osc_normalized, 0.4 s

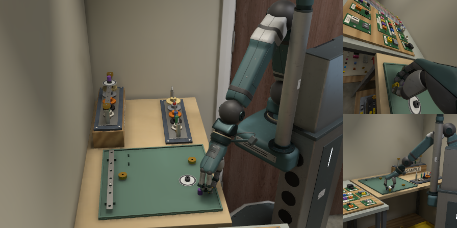R -34 493 829, 0 0 -100, -15 99 0, 12, tips 15 33 124, 24 60 125, 6 60 125. Base. Camera -689 1231 1641, 65 -57 -49, -66 -75 0

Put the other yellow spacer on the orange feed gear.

[0.000, 0.003, -0.003, 0.000, 0.000, 0.000, 0.95, 0.000, 0.033, 0.000, 0.000, -0.026, 0.000, 0.000, -0.032, -0.001, 0.000, 0.000, 0.000]
